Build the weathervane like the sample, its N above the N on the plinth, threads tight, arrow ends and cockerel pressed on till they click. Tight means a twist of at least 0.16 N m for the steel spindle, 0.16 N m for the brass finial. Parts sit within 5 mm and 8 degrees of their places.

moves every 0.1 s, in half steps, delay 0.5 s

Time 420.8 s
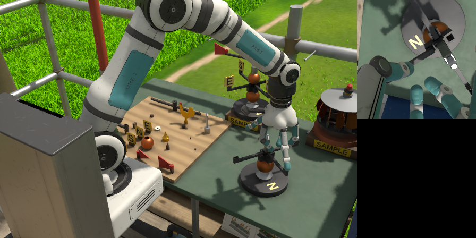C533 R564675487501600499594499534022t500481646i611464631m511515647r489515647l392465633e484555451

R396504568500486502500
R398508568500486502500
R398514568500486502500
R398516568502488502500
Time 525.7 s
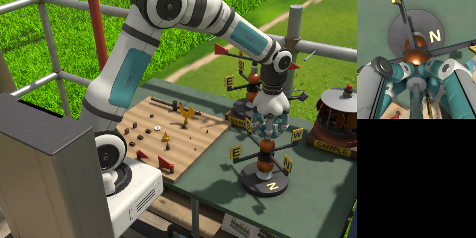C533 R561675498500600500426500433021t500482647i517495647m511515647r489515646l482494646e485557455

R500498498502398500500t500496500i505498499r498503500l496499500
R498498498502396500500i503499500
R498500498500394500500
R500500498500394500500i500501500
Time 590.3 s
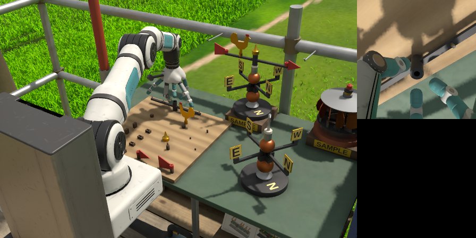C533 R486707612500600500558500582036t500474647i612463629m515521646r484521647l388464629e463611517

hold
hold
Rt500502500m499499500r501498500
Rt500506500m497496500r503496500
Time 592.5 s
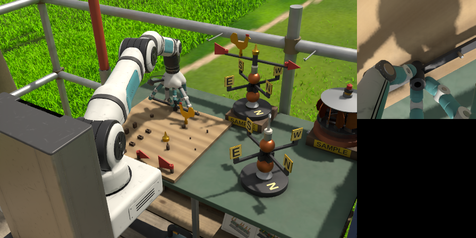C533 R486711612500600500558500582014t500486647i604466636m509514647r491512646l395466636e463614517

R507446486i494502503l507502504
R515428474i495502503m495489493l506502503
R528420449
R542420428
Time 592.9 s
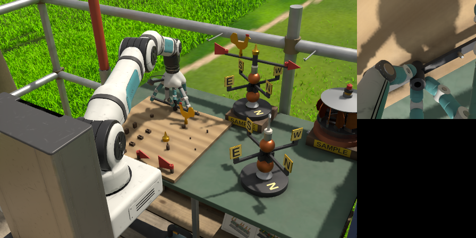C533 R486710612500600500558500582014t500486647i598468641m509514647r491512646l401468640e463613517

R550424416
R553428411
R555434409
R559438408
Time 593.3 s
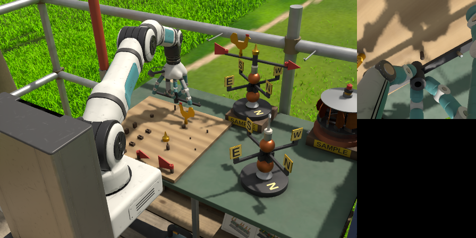C533 R490695607501600500558499582014t500486647i590471645m509514646r491512646l410471645e464598512

R558442406
R558444404
R560446404m496488494
R562448404
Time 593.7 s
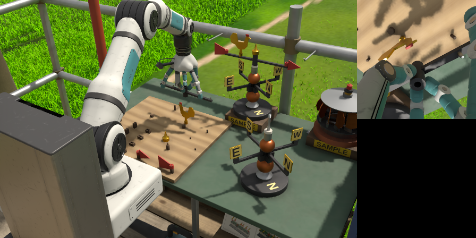C533 R501680589500600501558499582014t500486647i589471645m509514646r491512646l410471645e468578499

R560450404
R559450402
R561452402
R561456402
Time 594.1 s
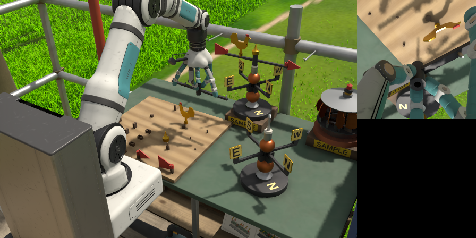C533 R513669572500600501558499582014t500486647i589471645m509514646r491512646l410471645e470567488

R561458402
R561458402
R563458401
R563460399
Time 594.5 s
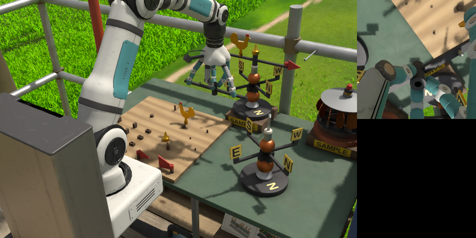C533 R526659551500600501558499582014t500486647i589471645m510513646r492512646l410471645e471558473

R561466400m494488493r505491495
R559470402
R555476411498500500500
R549484420
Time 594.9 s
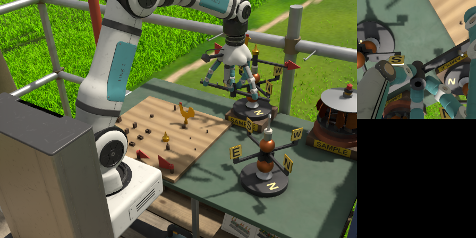C533 R542648527500600501558499582014t500486647i589471645m510513646r492512646l410471645e471552459

R537498439
R526508456
R514516477
R502518491
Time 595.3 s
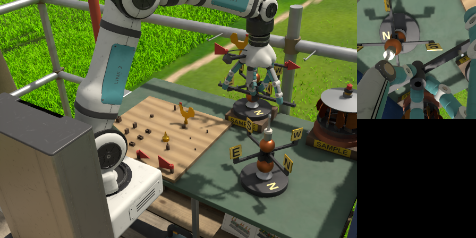C533 R555642507500600500558500582014t500486647i589471645m510513646r492512646l410471645e472550452

R498512498
hold
hold
hold
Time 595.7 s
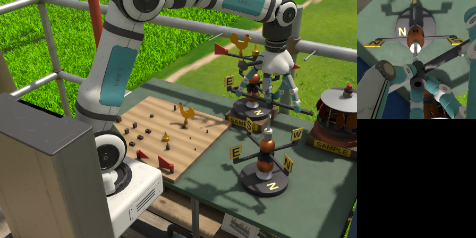C533 R562643497500600500558500582014t500486647i589471645m510513646r492512646l410471645e475551450

hold
R498500500
hold
R498500500
hold
R498498498
hold
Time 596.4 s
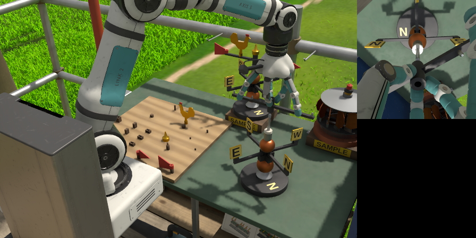C533 R561645497500600500558500582014t500486647i589471645m510513646r492512646l410471645e475551450

R497500496500498500500r504491495
R499502496502496502500
R499504496502494502500
R499504496500494502500
R499506496
R500508498500498500500
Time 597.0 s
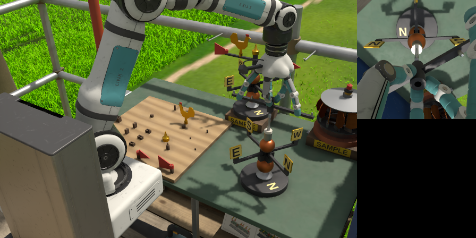C533 R561645498500600500558500582014t500486647i589471645m510513646r492512646l410471645e475551450

R498510498
R498508498
R500508498
R500510498
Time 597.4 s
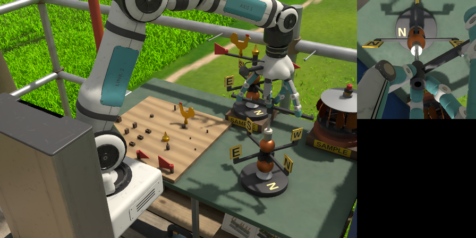C533 R561646497499600500554500584014t500486647i589471645m510513646r492512646l410471645e476551450

R499510496
R497508496
R498506498
hold
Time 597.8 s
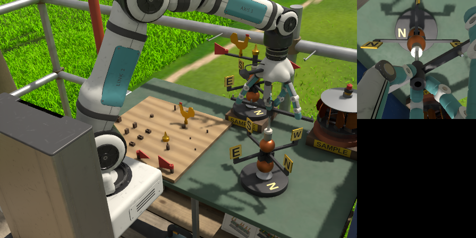C533 R561648497499600500554500584014t500486647i589471645m510513646r492512646l410471645e477552451

hold
hold
R500512498
R500526498
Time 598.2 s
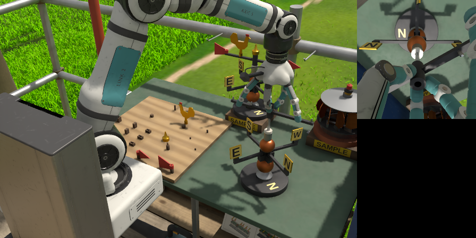C533 R561650497499600500554500584014t500486647i589471645m510513646r492512646l410471645e477552451

R498534498
R497536496
R497530496
R500520498t501513492m494487492
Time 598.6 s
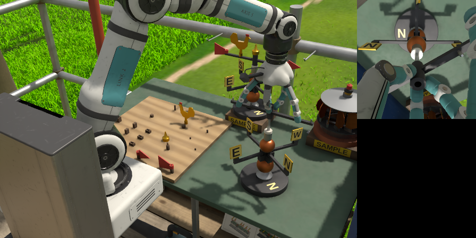C533 R561651497499600500554500584014t500486647i589471645m510513646r492512646l410471645e477552451

R498514498t501513492
R498512498t501513492
Rt501514493
Rt501514493
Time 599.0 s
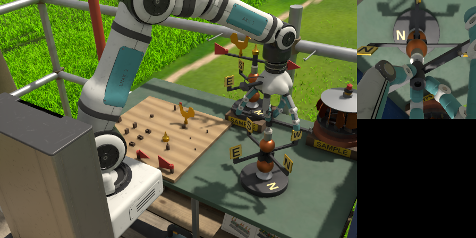C533 R561659497499600500554500584014t500486647i589471645m510513646r491512646l410471645e480553452

Rt501514493
Rt501514492
R498500498t501510494m496490495r503494497
Rt500504498m499497498r501498499
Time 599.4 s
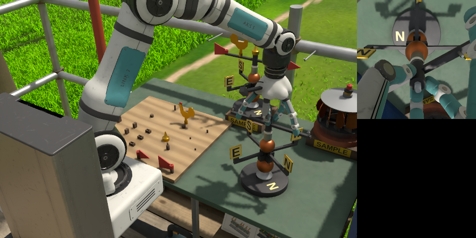C533 R561662497499600500554500584014t500486647i589471645m509513646r491512646l410471645e481554453

Rt500499500m500501500r500501500
hold
Rt500499500m501500500r500500499
Rr499500500
Rt500497499m502502499r498502499
Rt500492499i508497496m505505499r495505499l492498496
Ri513496492m505506500r496506500l487496492
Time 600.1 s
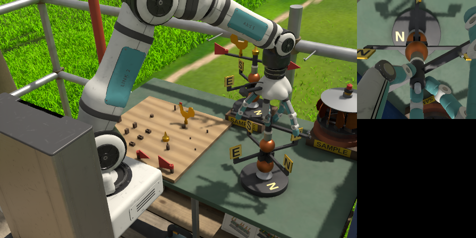C533 R561662497499600500554500584018t500484648i589471645m510515647r490514647l410471645e481554453

Ri516495489m503504501r497504501l487496492
Rt500499500i514496490m501501501l487496491
Ri511496491m499499500l490497493
Ri507498494m499499500l492497493
Ri503499497l495498495
Ri502499498
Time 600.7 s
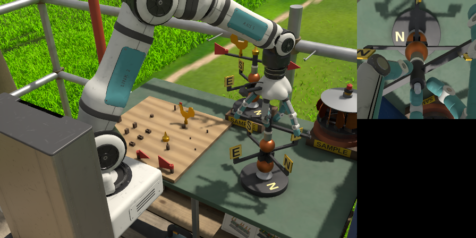C533 R561662497499600500554500584031t500476647i598468641m515520646r487518646l402468640e481554453

R500498498l498499498
R500490498i504499496
R499480496
R497470496
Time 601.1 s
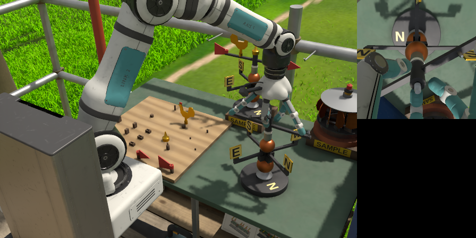C533 R561662497499600500554500584032t500476647i609464632m514520646r486519647l391465632e481554453

R498464498
R498470498
R500482498
R500490498
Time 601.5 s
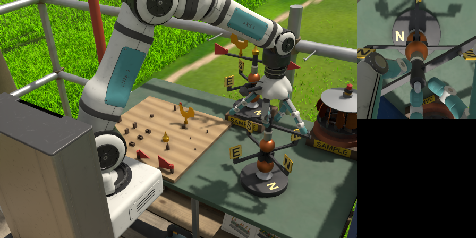C533 R561661497499600500554500584032t500476647i609464632m514519647r486519647l388463629e480554453

hold
hold
hold
Rt500497501i502499497m502503501r498503501l501501501
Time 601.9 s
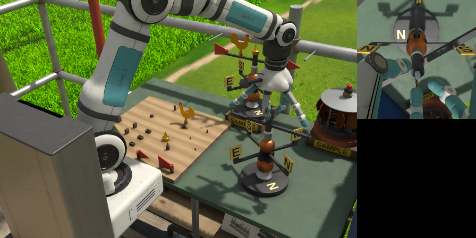C533 R561655497499600500554500584032t500476647i610465632m514519647r486519647l387463629e478553451

Rt500481505i496501503m511515505r489515505l507503506
Rt500457506i486504510m525534506r475534506l517506513
Rt500445500i480506512m533545500r467545500l523507515
Rt500457495i483505508m528539495r472539494l520506512
Rt500474494l513504507
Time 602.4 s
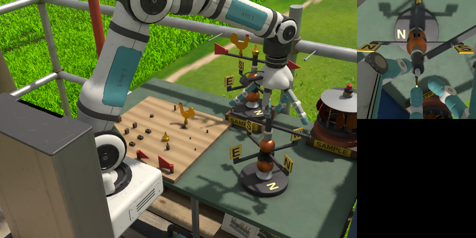C533 R561654497499600500554500584033t500476647i610465632m514520647r486520647l388463629e478552451

Rl506502503
Ri501500499
hold
Rr499501500
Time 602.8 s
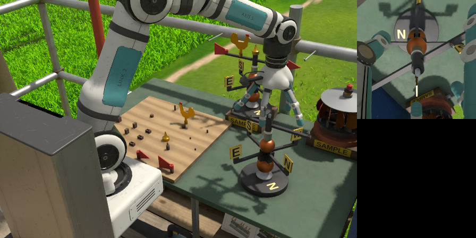C533 R561654497499600500554500584126t500427652i591470646m541556652r459556652l405469642e478552451

R500496498t500506500i496501500m498498500r502497500l504501500
R498488498t500510500i493503500m496495500r505493500l507502500
R494480501t500511500i491503500m495492500r506491500l509503500
R489472506t500509500i490503500m494492500r506491500l509503500
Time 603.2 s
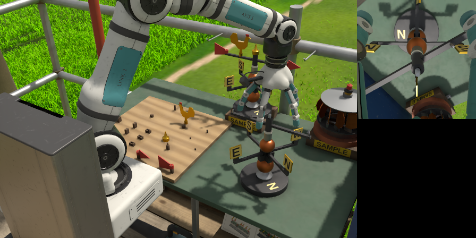C533 R561654497499600500554500584158t500410647i585472647m552572647r448572646l414472647e478552451

R478472513t500507500i490503500m494492500r506492500l510503500
R466476521500498500500t500505499i490503499m494492499r506491500l510503499
R454484532t500504499i490503500m494492499r507491500l510503500
R443494538500498500500t500505500i490504500m494492500r507491500l510504500
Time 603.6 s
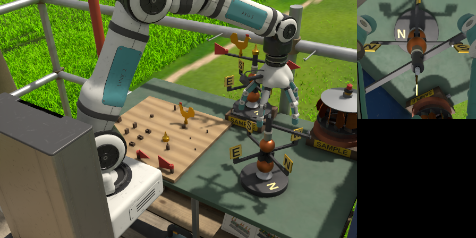C533 R561651497499600500554500584147t500419647i578475647m549567647r452566647l421474647e477552451

R437500544500496500500t500507500i489504500m494492500r507491500l511504500
R437508544t500508500i489504500m494491500r507491500l511504500
R437514544502496500500t500508500i489503500m493491500r507491500l511503500
R437518542t500508500i489503500m493490500r507490500l511503500
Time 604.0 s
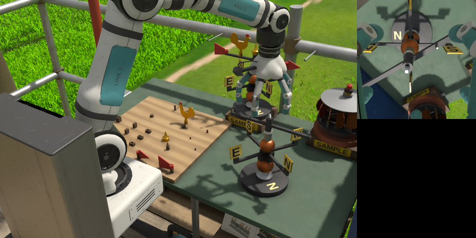C533 R556647501499600500553500585127t500427647i567478647m542558647r458557647l432478647e474551450

R437518542t500509500i489503500m493490500r507490500l511504500
R439522541500496502500t500508500i489504500m493490500r507490500l511504500
R441526543t500509500i489504500m493490500r507490500l511504500
R441528541500498500500t500510500i488504500m493490500r507490500l512504500
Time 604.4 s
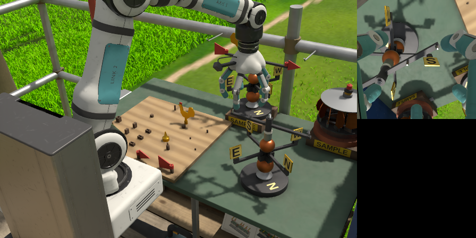C533 R541648512500600500551500586102t500436647i553483647m534547647r468545647l446483647e466548451

R441528541500498500500t500511500i488504500m493491500r507491500l512504500
R441530539500496500500t500511500i489503500m493491500r503496500l511503500
R443530538t500511500i495502500m497495500r503496500l505501500
R443532538502498500500t500511500i496501500m497496500r502497500l504501500
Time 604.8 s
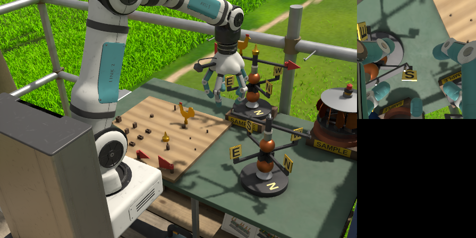C533 R527653522499600500549500587076t500447647i541487647m525535647r476533647l459487647e463548453

R445536538502496502500t500511500
R445538538t500502499i495502498m496495498r503496498l506502498
R446538538t500505498i490503496m493491496r506491496l511504496
R446540536500498500500t500503500i501500500m501500500r500500501l499500500
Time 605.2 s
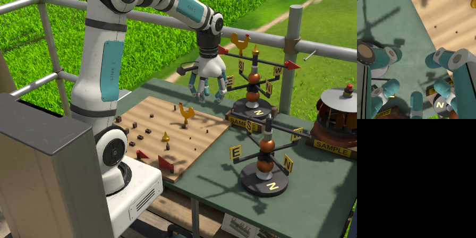C533 R516659530500600499547500588054t500459647i529490647m518526647r481526647l471490647e461548456

R448542535500496500500t500504499i497501499m499498499r502498499l502501499
R448544535t500508497i493502496m496494496r505493496l507502496
R450546533502498500500t500500501i504499501m502503501r498503501l497499501
R454548532502498500500
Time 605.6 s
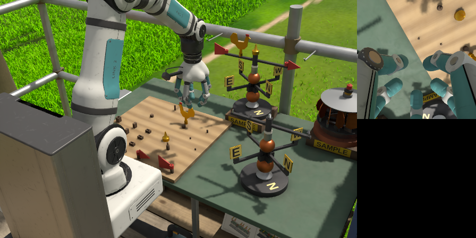C533 R503667539500600500545500589040t500469646i525492646m515521646r484522646l475492646e460550461

R457552529
R459556529500498502500
R462556524502496502500
R469552519502498500500
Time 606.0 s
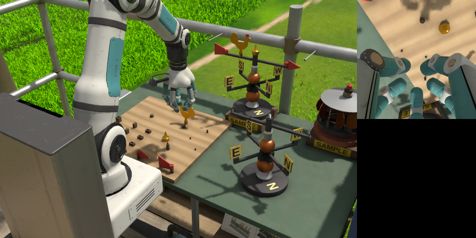C533 R492677547500600499544501590027t500476644i519494643m512516643r489516643l481494643e459553469

R478548513
R486544509
R491538506
R494532501500498500500
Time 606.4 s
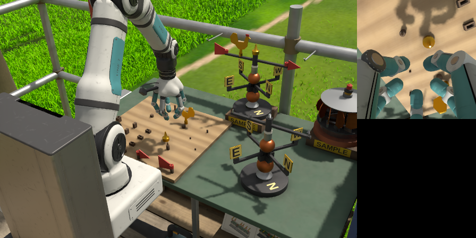C533 R481690555500600500542500591039t500472647i527492646m516522646r484522647l474492646e458559481

R496524499
R500516498
R500508498
hold
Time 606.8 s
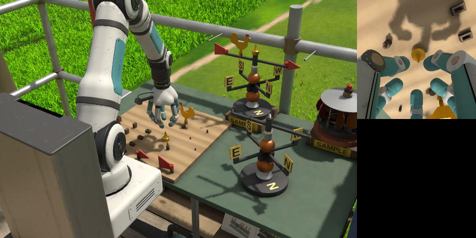C533 R478699557500600500542500591039t500472647i527492646m516522646r484523647l474492646e458563486

hold
hold
hold
hold
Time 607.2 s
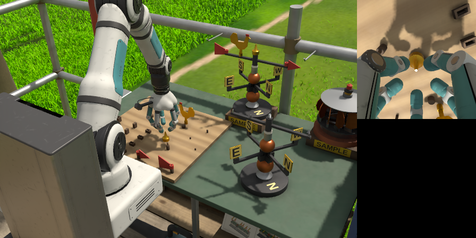C533 R477704558500600500541500591039t500472647i527492646m516522646r484523647l474492646e459566490

R503498495
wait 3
R500510498
R500522498
R500534498
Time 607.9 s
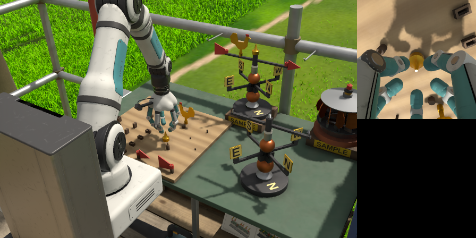C533 R477704557500600500541500591039t500472647i527492646m516522646r484523647l474492646e459566490

R500540498
R500540498
R500530498
R502522498
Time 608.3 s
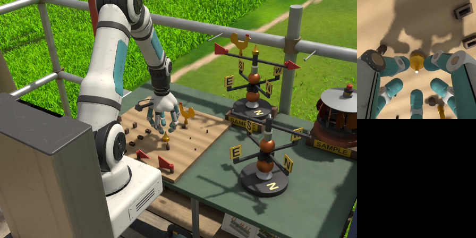C533 R477707557500600500541500591039t500472647i527492646m516522646r484523647l474492646e459567491

R501516496
hold
hold
hold
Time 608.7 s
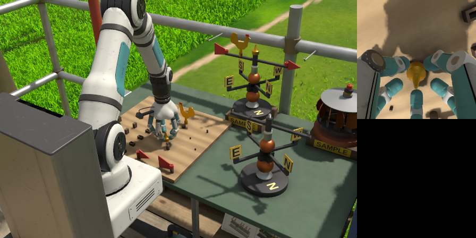C533 R477714558500600499541500591039t500472647i527492646m516522646r484523647l474492646e460571495

Rt500502500i499500501m499499501r501498500l501500501
Rt500505500i496501501m497497501r503496500l504501501
Rt500506500m497496500r503496500
R500500498t500505500i494502500m496495500r503496500l506502500
Rt500505500i494502500m496495500r503495500l506502500
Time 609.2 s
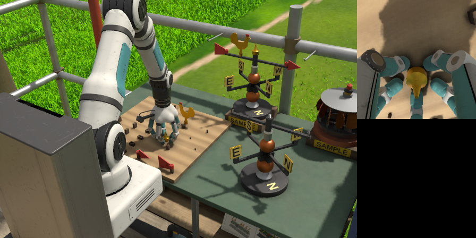C533 R477717557500600500541500591039t500472647i527491646m516522646r484523647l474492646e461573497

Rt500505500i494502500m497495500r503495500l506502500
Rt500506499i493502499m496495499r503495499l506502499
Rt500500499i493502499m499499499r500499499l501501499
Rt500504498i494502497m496494497r504495497l507503497
Rt500508496i490503494m493491494r507491494l511504494
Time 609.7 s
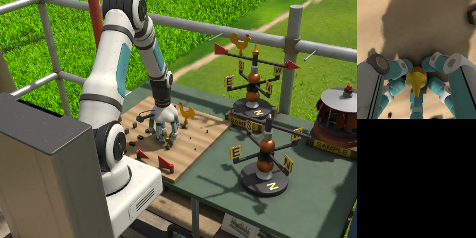C533 R477717558500600500541500591030t500478647i523492647m514519647r487519647l478493647e461573497

Rt500509496i489504494m493489494r508490494l513504493
Rr507490494
Rm493490494
hold
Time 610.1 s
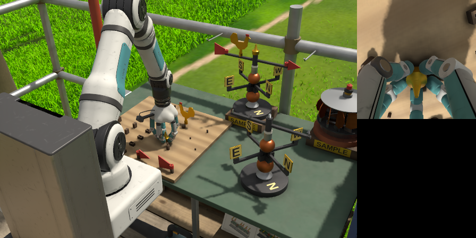C533 R477717558500600500541500591025t500480647i518494648m512517648r488517647l480494648e461573497

hold
R502484498
R501466496
R509440492
R519420484500496500500
R539408470500492500500
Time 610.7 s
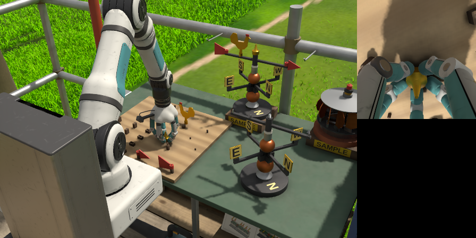C533 R477717558500600500541500591023t500481647i518494647m511516647r489516647l482494647e461573497

R554408456500488500500
R567412449500486500500
R573416446500486500500
R574422444500484500500i490505494r505490495
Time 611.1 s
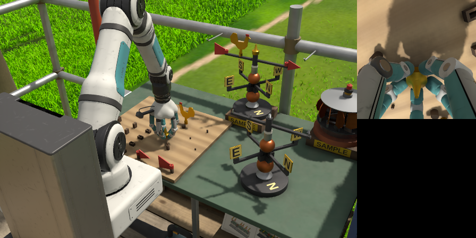C533 R478710557500600500541500591023t500481647i518494647m512516647r489516647l482494647e460569493

R576426442498484500500
R580428441498484500500
R582430440500482500500
R581432438500482500500
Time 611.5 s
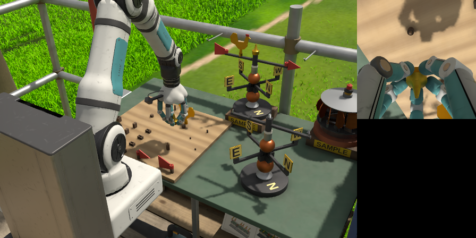C533 R489691549500600500533500594023t500481647i518494647m512516647r489516647l482494647e461558478

R583436438500484498500
R585438438498482498500
R585440436498482498500
R586444433500482500500
